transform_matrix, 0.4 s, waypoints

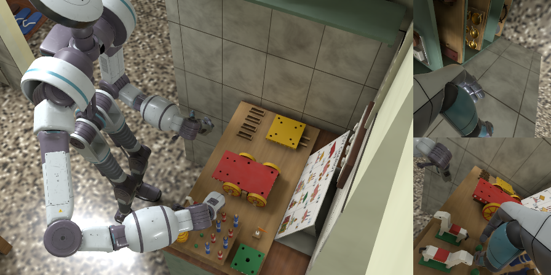R 584 -268 897, 0 1 -100, 27 96 1, 11, tips 22 36 153, 23 80 155, 9 55 93. L 332 275 711, -44 83 -34, -71 -9 70, 56, tips 22 -19 153, 30 -96 155, 6 -96 154. Base. Camera 834 -949 2585, -19 50 -84, 95 31 -3
right matrix: -0.962 0.272 -0.001 0.584 0.272 0.962 0.007 -0.268 0.003 0.007 -1.000 0.897; gripper: 0.011; thumb: 0.022 0.036 0.153; index: 0.023 0.080 0.155; middle: 0.009 0.055 0.093
left matrix: -0.548 -0.712 -0.439 0.332 -0.550 -0.089 0.830 0.275 -0.630 0.697 -0.343 0.711; gripper: 0.056; thumb: 0.022 -0.019 0.153; index: 0.030 -0.096 0.155; middle: 0.006 -0.096 0.154
base: 0.000 0.000 0.000

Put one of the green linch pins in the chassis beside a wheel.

right matrix: -0.962 0.273 0.000 0.583 0.273 0.962 0.006 -0.267 0.002 0.006 -1.000 0.895; gripper: 0.003; thumb: 0.022 0.042 0.153; index: 0.024 0.074 0.155; middle: 0.009 0.054 0.093
left matrix: -0.548 -0.712 -0.439 0.332 -0.550 -0.089 0.830 0.275 -0.630 0.696 -0.343 0.711; thumb: 0.022 -0.020 0.153
